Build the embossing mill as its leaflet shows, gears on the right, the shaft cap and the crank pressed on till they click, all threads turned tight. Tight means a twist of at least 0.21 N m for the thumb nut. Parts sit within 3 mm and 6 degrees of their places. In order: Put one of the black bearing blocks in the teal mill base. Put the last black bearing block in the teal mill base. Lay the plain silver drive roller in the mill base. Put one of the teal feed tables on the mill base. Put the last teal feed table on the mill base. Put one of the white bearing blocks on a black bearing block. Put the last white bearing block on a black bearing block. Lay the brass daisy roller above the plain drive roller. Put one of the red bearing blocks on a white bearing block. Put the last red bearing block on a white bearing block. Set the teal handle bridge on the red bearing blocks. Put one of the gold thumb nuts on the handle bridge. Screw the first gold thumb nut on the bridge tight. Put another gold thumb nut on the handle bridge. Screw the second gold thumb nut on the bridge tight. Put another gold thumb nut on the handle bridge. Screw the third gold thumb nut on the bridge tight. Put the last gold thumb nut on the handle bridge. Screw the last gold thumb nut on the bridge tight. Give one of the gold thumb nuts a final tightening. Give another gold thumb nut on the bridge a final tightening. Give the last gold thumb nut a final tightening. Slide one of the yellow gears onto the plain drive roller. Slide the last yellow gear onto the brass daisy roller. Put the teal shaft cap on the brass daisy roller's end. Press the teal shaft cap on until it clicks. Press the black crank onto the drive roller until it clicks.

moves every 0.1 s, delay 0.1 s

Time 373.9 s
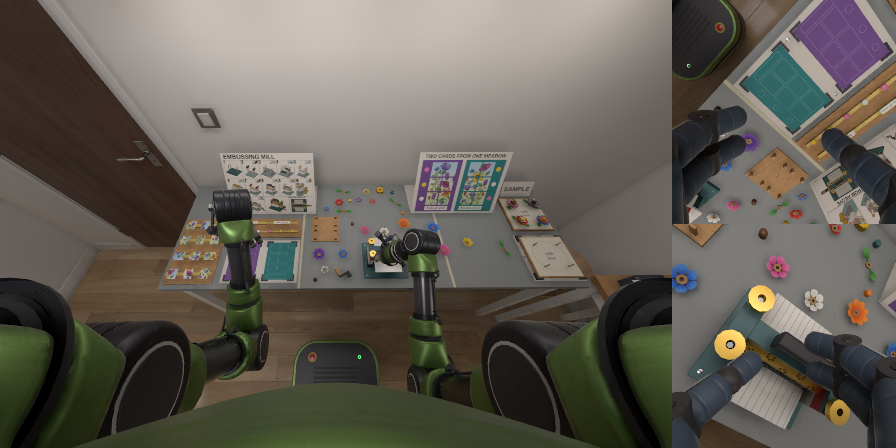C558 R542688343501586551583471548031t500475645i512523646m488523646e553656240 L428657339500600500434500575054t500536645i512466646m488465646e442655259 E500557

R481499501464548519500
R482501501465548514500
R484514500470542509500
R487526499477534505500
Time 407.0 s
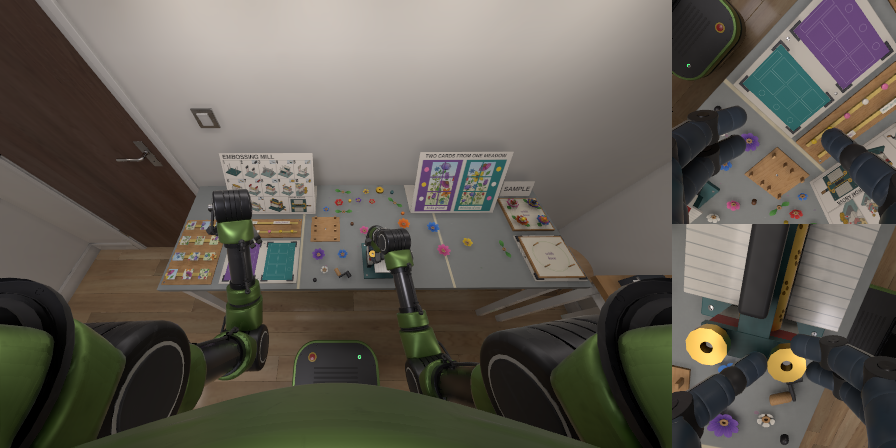C558 R534700342500600501535500406021t500479643i512514644m488522646e552656241 L428657338500600500434500575054t500536645i512466646m488465646e441655258 E500557

R511453504500484500500t500501500
R526462510500472499500t500500501i500505501m500501500
R539480515499462499500t500498502i500507502
R548493519499454500500t500497502i500507503m500502501
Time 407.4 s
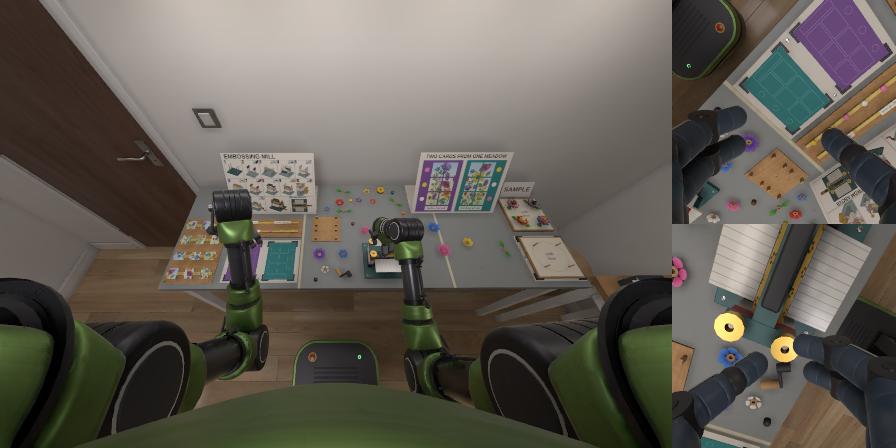C558 R542688346501600500558500419023t500479644i512518645m488521646e554656248 L428657339500600500434500575054t500536645i512466646m488465646e443655259 E500557

R552497521500450500500t500497501i500505502m500502501
R553498521500448501500i500503501
R551504520500450500500t500498500
R547515518500453500500
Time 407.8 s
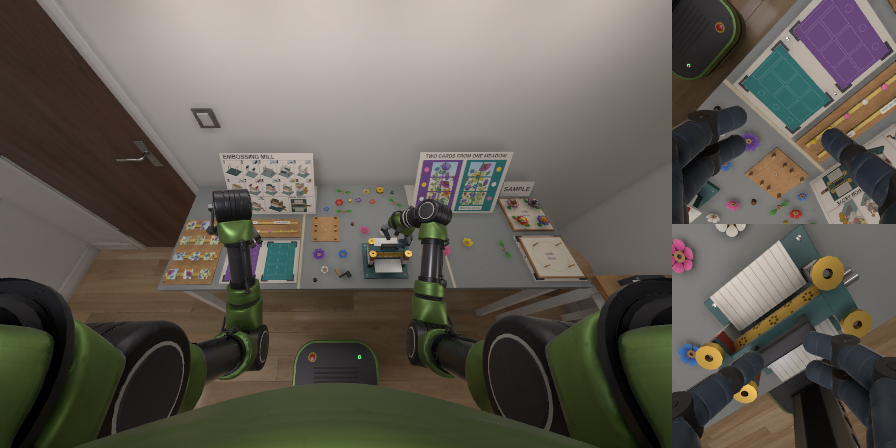C558 R558688352500600500593500463029t500476645i512522646m488523646e557654263 L428657338500600500434500575054t500536645i512466646m488465646e442655258 E500557

R537522514500462500500i500501500
R526521509500473500500
R515515505500484500500
hold
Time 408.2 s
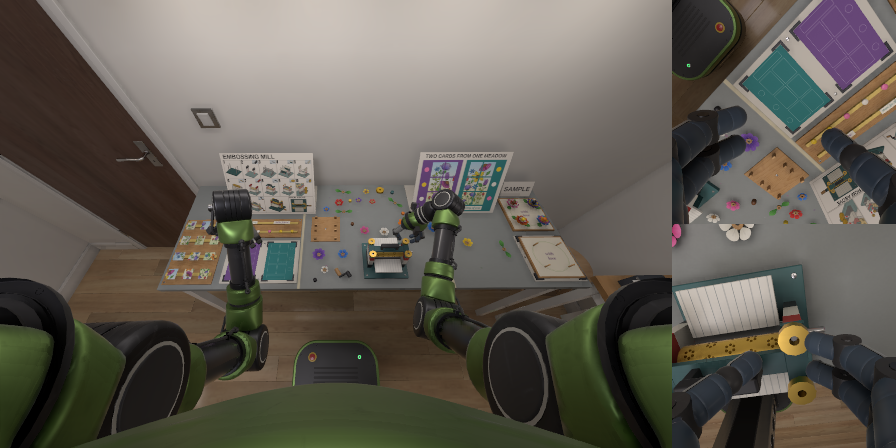C558 R568695356500600500600500498031t500475645i512523647m488523646e562651273 L428657338500600500434500575054t500536645i512466646m488465646e442655258 E500557

hold
hold
hold
hold
hold
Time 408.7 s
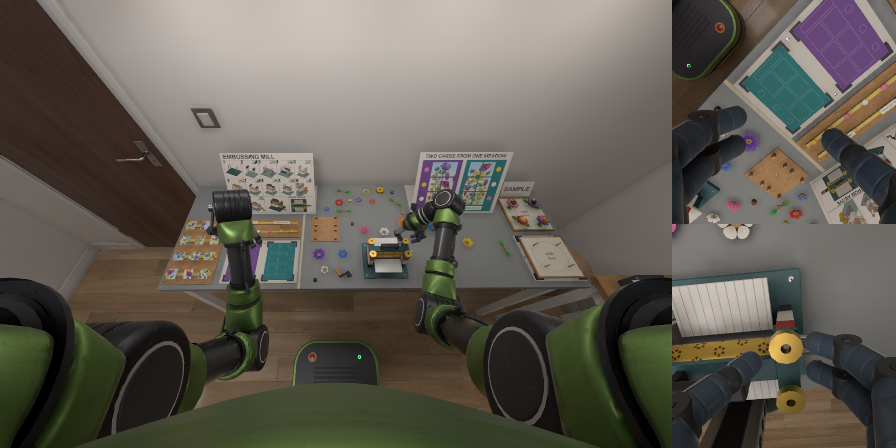C558 R569696356500600500600500501031t500475645i512523647m488523646e562651274 L428657338500600500434500575054t500536645i512466646m488465646e442655258 E500557

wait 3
R499502500
R500505500
R500510500
R500512499
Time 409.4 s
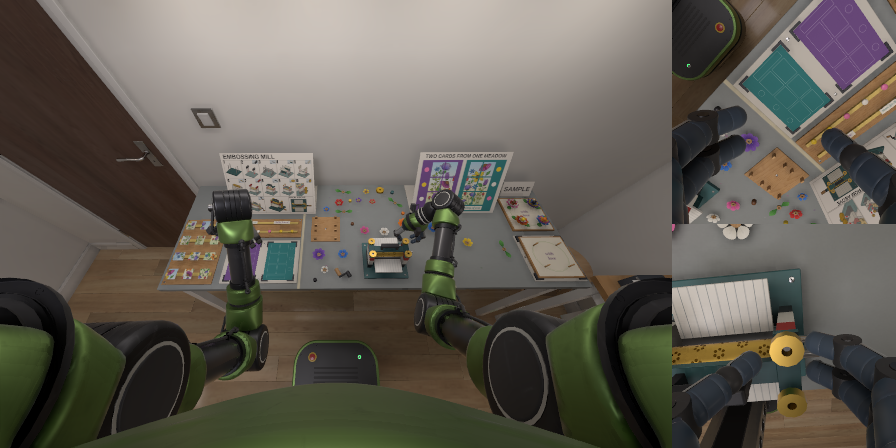C558 R569697357500600500600500501031t500475645i512523647m488523646e562651274 L428657338500600500434500575054t500536645i512466646m488465646e442655258 E500557

R500511499
R500507499t500503500i500496500m500496500
R500503499t500509500i500495500m500495500
hold
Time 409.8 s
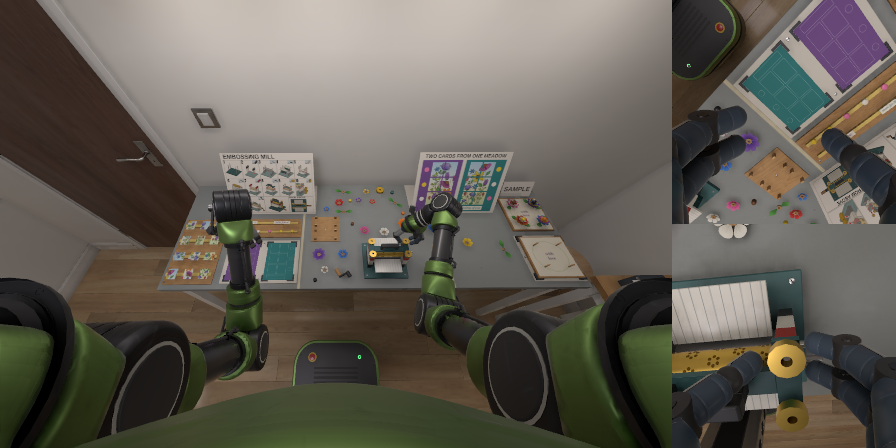C558 R569700357500600500600500501023t500480645i512520647m488520647e562651274 L428657338500600500434500575054t500536645i512466646m488465646e442655258 E500557

Rt500504500i500495500m500495500
Rt500499500i500495500m500501500
Rt500501500i500499500m500499500
Rt500513495i500492497m500490497
Rt500524489i500485493m500481493
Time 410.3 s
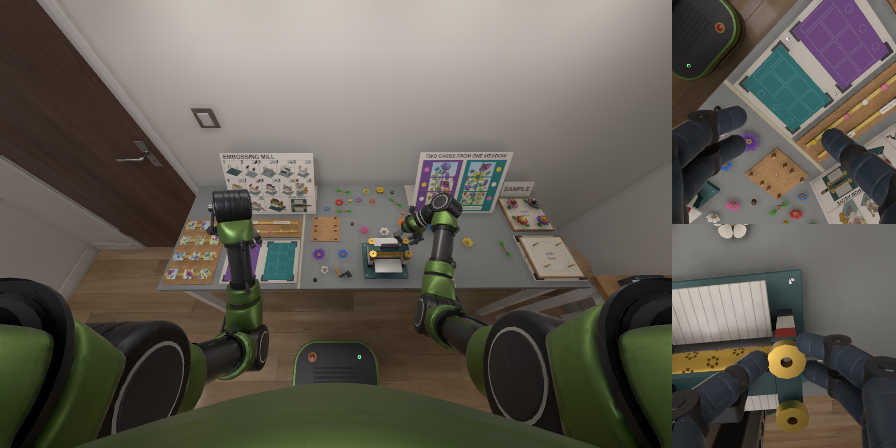C558 R569700357500600500600500501021t500481646i512517647m488520647e562651274 L428657338500600500434500575054t500536645i512466646m488465646e442655258 E500557

Rt500522490i500486494m500483493
Rt500520491m500484494
R500499499500502500500t500522490i500485494m500482493
R500499499500509500500t500524488i500483493m500480492
R500499498500518500500t500527487i500481492m500478491
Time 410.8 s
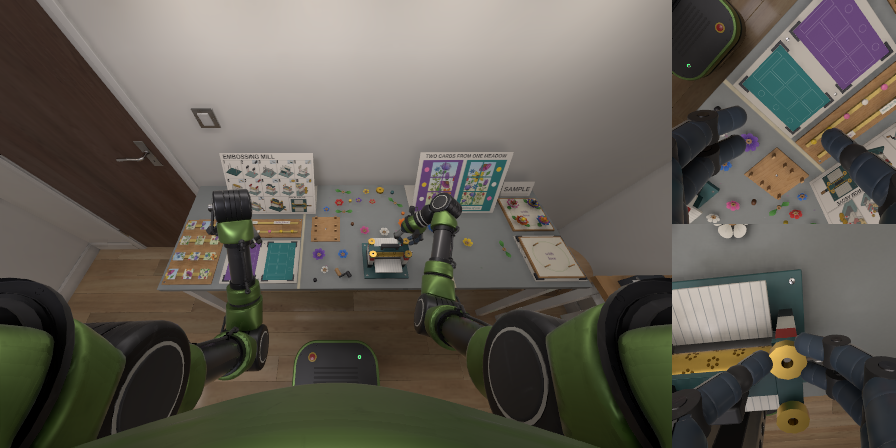C558 R569701357500600500600500498016t500484644i512516646m488518646e562651273 L428657338500600500434500575054t500536645i512466646m488465646e442655258 E500557

R500499498501529500500t500526487
R500499498501537500500
R500499497500538501500
R500499497500533501500
